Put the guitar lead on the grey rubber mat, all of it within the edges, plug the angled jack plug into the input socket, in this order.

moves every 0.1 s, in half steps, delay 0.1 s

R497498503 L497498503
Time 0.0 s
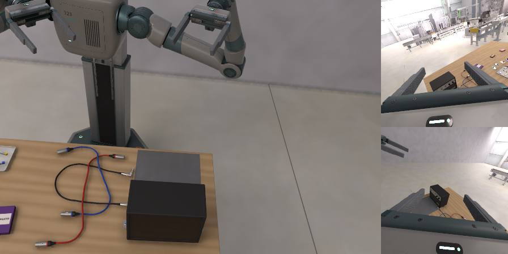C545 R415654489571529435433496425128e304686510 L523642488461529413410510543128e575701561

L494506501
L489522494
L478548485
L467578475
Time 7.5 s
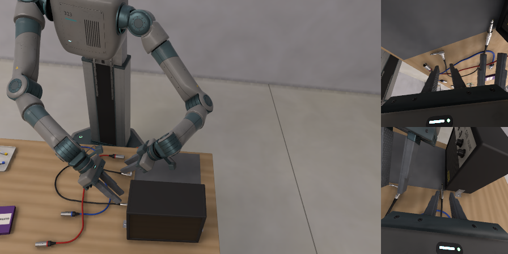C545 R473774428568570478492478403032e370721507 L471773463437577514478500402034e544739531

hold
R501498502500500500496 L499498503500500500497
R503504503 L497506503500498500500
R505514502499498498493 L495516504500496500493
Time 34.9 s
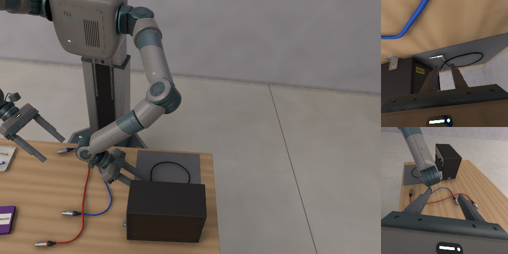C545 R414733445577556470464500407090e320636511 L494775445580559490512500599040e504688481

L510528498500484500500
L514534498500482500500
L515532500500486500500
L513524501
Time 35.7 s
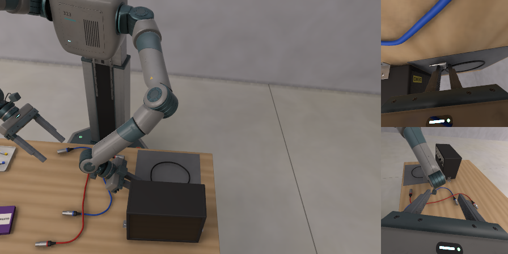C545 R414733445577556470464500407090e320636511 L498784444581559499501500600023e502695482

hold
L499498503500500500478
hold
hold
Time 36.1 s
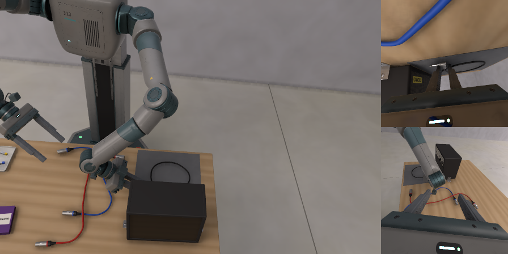C545 R414733445577556470464500407090e320636511 L498784444581559499501500600011e502695482

hold
L500492504
L500480509
L501466513501500506500
L505454517503502516500
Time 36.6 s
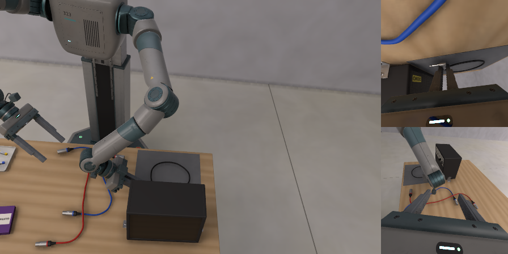C545 R414734445577556470464500407090e320636511 L498781445580559499501500600011e504693482

L509450520504506529500
L512452519506510539500
L512454517509512546500
L514456516509512551500
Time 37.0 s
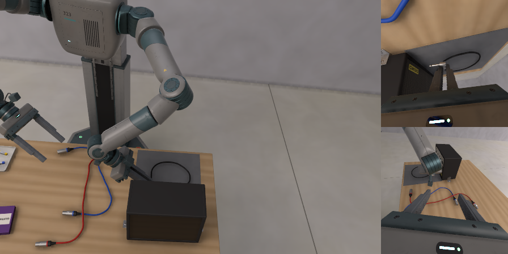C545 R414733445577556470464500407090e320636511 L500774448566575497507497600011e520683487

L511456515510514552500
Re509502496 L512454517510514552500e607460569
L509454516510514552500
L509452516510512552500
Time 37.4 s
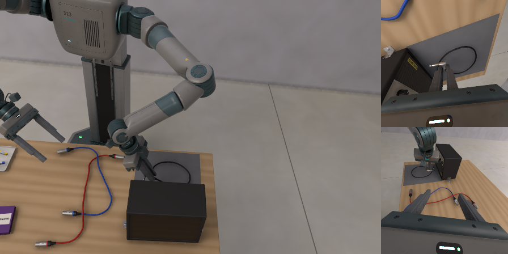C545 R414734445577556470464500407090e320636511 L502766450540592498517495598011e540676500

L512452512510512552500
L517452508510510552500
L521452504510508552500
L524452500510504552500
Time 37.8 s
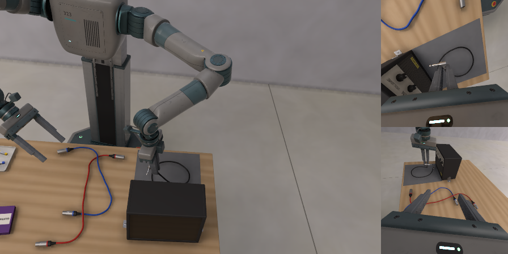C545 R414733445577556470464500407090e320636511 L504759452513599501524496597011e551674510

L530452493510502552500
L535452489510502552500
L537452484510500552500
L538452483510500552500
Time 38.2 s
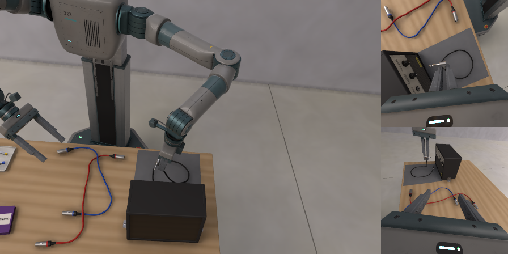C545 R414733445577556470464500407090e320636511 L510751450481598507527498596011e560675520

L542456482510498548500
L546464480510494542500
L550480480507490530500
L555498480503486516500
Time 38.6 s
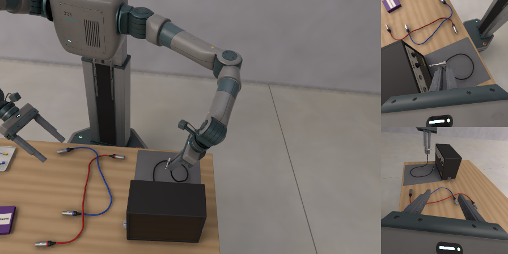C545 R414734445577556470464500407090e320636511 L519744446452587512524499597011e561678522

L562518482501482502500e496504491
L568534481500478489500
L574546479497476479500
L576554480497474473500
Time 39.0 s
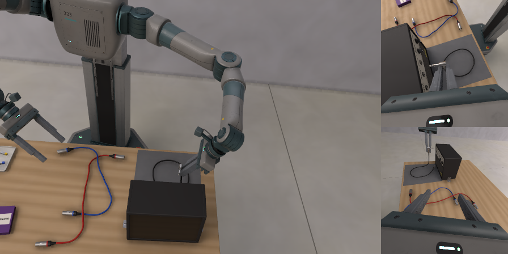C545 R414733445577556470464500407090e320636511 L530749442453588507512499599011e562679523

L569550483495476474500
L553540487495480478500
L534524492496486486500
L516510497499492492500
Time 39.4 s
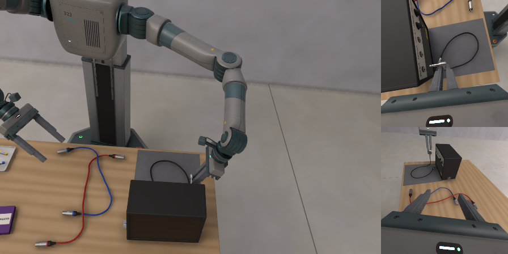C545 R414733445577556470464500407090e320636511 L540757439464593500500500600011e562679524

hold
hold
hold
hold
hold
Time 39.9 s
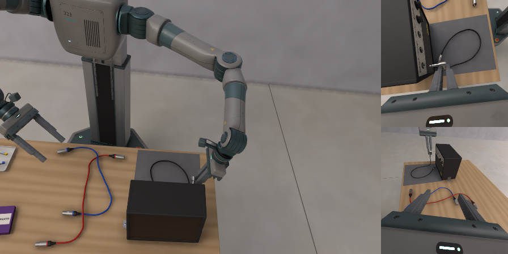C545 R414733445577556470464500407090e320636511 L541758439466594499498500600011e563680524

L496498502
L496498500
L494496496
L494496492
L494496492500498500500
L496498491
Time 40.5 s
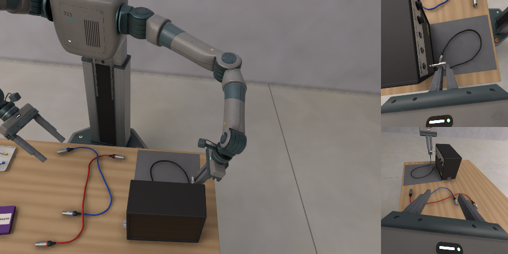C545 R414733445577556470464500407090e320636511 L541758438466594499498500600011e562680523

L498496490
L497496488
L497496488
L498498490
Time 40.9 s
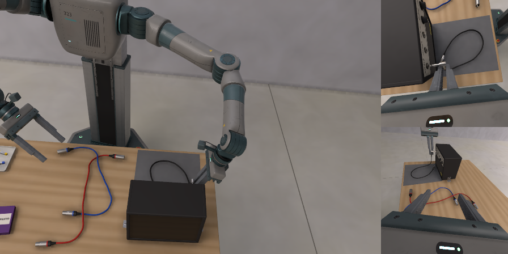C545 R414733445577556470464500407090e320636511 L541758435465594499497500600011e560680521

L498498490
L500498489
L500498489
L498498490
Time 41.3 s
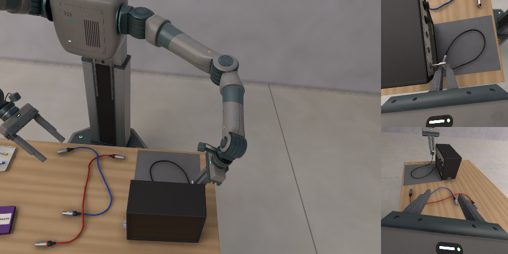C545 R414733445577556470464500407090e320636511 L541758433465594499497500600011e558680518

L498498490
L499498492
hold
L498498496
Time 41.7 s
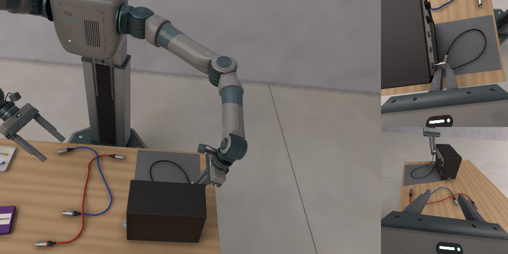C545 R414733445577556470464500407090e320636511 L541758432465594499498500600011e557681516

R499498503
hold
hold
L498498501499498498510
L500498504499498498507
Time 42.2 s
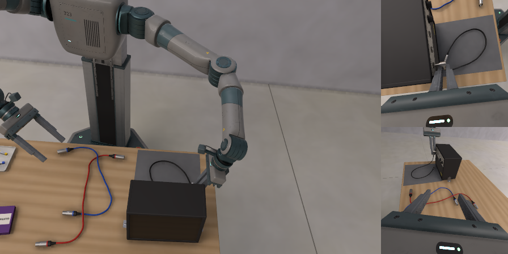C545 R414733445577556470464500407090e320636511 L541758431465594499498500600011e557681516

L504492505
L512486501500500500497
L521476504497500499500
L528470509492498497495
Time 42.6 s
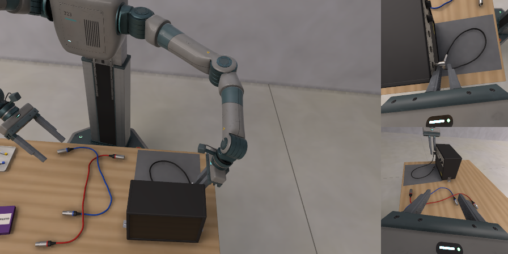C545 R414733445577556470464500407090e320636511 L542757432466594499497500600019e558680517

L526474519481496491500
L517484530471494484497
L507490536463494481500
L501494537461494480500
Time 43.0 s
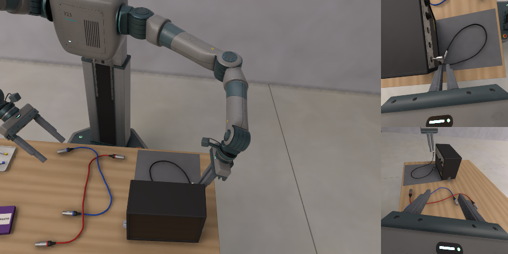C545 R414733445577556470464500407090e320636511 L546754435472595487495512599012e567678531

L493494529459494481500
L487494521459494481496
L478492510459494481500
L470492502459494481495
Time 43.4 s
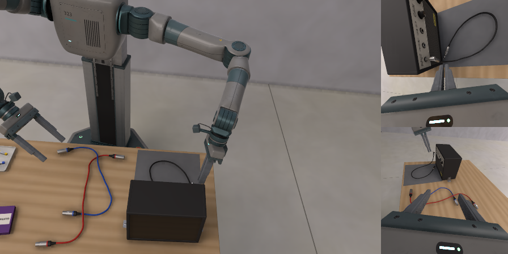C545 R414733445577556470464500407090e320636511 L546753439484593466495533594005e573678545

L465490496459494481500
L463490495462494482500
L466488493468496486500
L474490496475498489500
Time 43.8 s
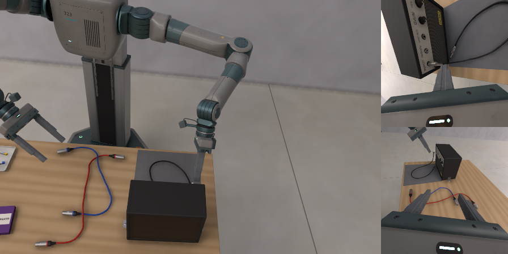C545 R414733445577556470464500407090e320636511 L541752438496583444497555583000e576679553

L486494497
hold
hold
hold
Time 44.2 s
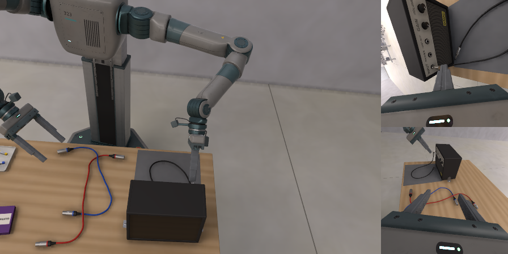C545 R414733445577556470464500407090e320636511 L538752437501577436499564577000e576680554

hold
L498496501
L497496499
L498496495
L499498492
L500498489
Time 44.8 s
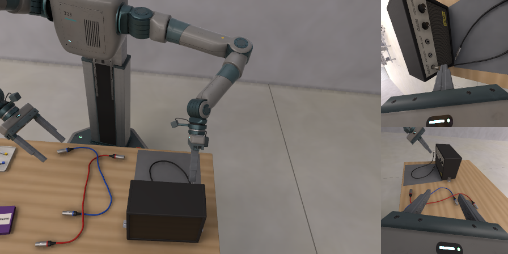C545 R414733445577556470464500407090e320636511 L537751437501577436499564577000e576680553

L500498489
L500496489
L498496490
L497496488
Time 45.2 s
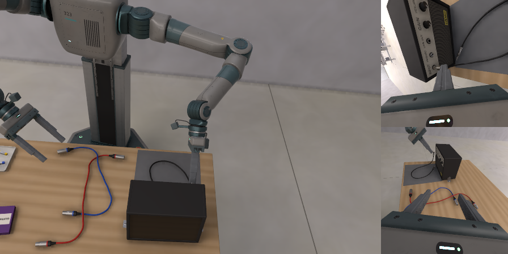C545 R414733445577556470464500407090e320636511 L538752435501577436499564577000e576680552

L498496486
L498496486497500499500
L499496483
L498496481
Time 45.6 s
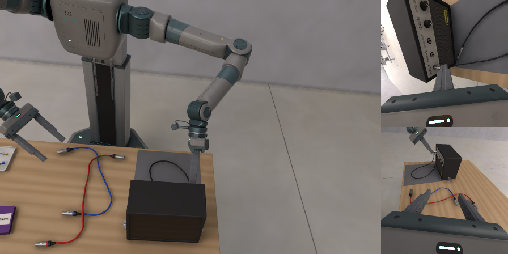C545 R414733446577556470464500407090e320636511 L538752434501577437499563577000e575680550

L497496479
L497496479
L497496484
L498496486
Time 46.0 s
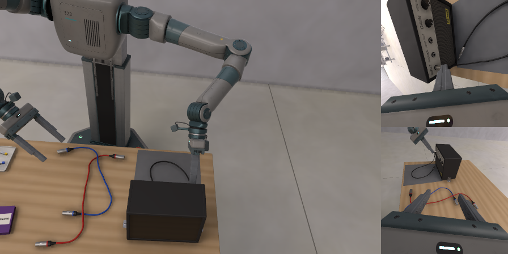C545 R414733445577556470464500407090e320636511 L538752432501577436499564577000e575680549

L497496488
hold
hold
L498496490
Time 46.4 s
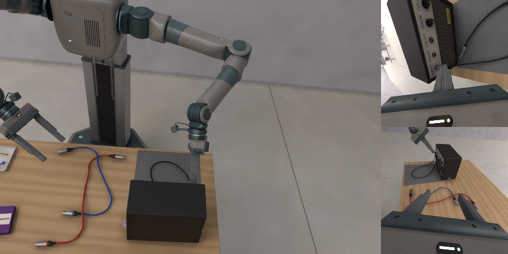C545 R414733446577556470464500407090e320636511 L538752431501577436499564577000e575680548

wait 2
L497492503
L497488519497500499511
L497472543
L497450563496500500532
L497428582498500501500
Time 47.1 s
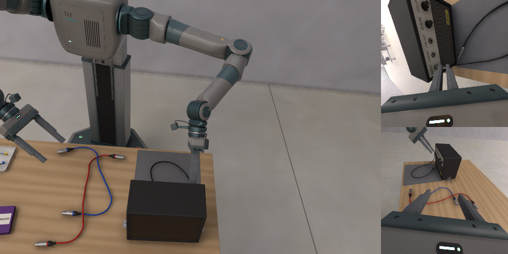C545 R414734445577556470464500407090e320636511 L537748436501577436499564577036e576679554

L497414589500500500524
R497498503 L496406587
Re507500497 L498408580500500500510e512502571
L498426564
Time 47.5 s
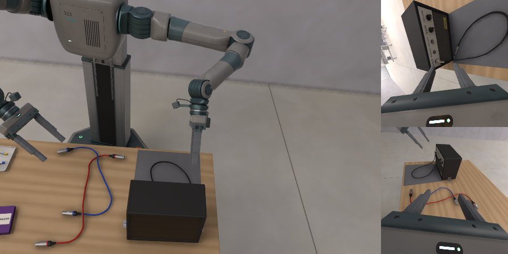C545 R414733446577556470464500407090e320636511 L537735450501576435499565576070e579678565

L497444547
R499498503 L498470529
L497484514
hold
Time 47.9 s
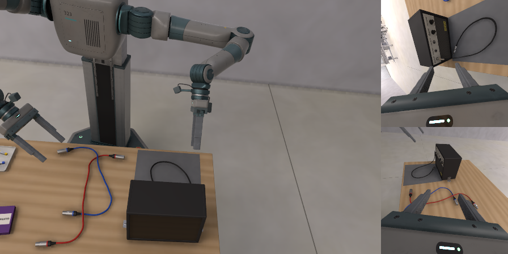C545 R414733445577556470464500407090e320636511 L537727457501576435499565576070e580679574

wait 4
L496496502
R499498503
hold
hold
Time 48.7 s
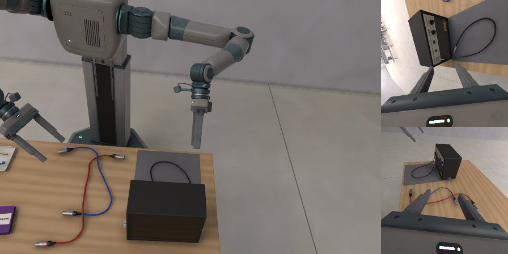C545 R414733445577556470464500407090e320636511 L537726457501576435499565576070e580679574

hold
hold
hold
hold
